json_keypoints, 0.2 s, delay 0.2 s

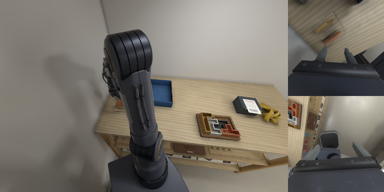R 398 -199 1263, 0 0 -100, 0 -100 0, 110. L 14 540 1004, 1 0 -100, 41 -91 1, 57. Base. Head 69 50. Camera -2 73 1569, 23 60 -77, 93 -36 0
{"right": {"points": [397.8, -199.4, 1383.4, 397.7, -134.3, 1263.4, 397.6, -264.3, 1263.3]}, "left": {"points": [13.3, 540.8, 1123.7, 29.7, 505.3, 1003.9, -1.5, 575.6, 1003.5]}, "base": [0.0, 0.0, 0.000], "head": [1.202, 0.872]}

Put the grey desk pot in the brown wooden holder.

{"right": {"points": [398.3, -199.0, 1383.3, 398.2, -134.0, 1263.3, 398.0, -264.0, 1263.3]}, "left": {"points": [40.2, 640.7, 1129.1, 70.5, 617.4, 1009.0, 10.5, 665.5, 1009.1]}, "base": [-0.2, 0.0, 0.000]}
